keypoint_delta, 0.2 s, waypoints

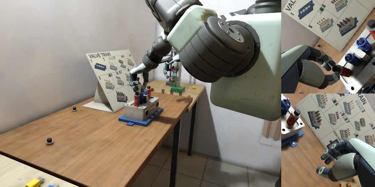R 159 194 1016, 0 100 0, -95 0 32, 15, tips 12 26 105, 20 53 105, 6 53 105, -9 34 55. L -1 208 799, -1 100 0, 86 1 -51, 15, tips 13 -26 104, 20 -53 105, 5 -53 104, -8 -34 53. Base. Camera 350, 1 27 96, 100 -3 0

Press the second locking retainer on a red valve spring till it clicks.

R500500500505500499496500502t500500500i500500500m500500500r500500500 L504503498503499497496499501t500500500i500499500m500499500r500500503 B500500500
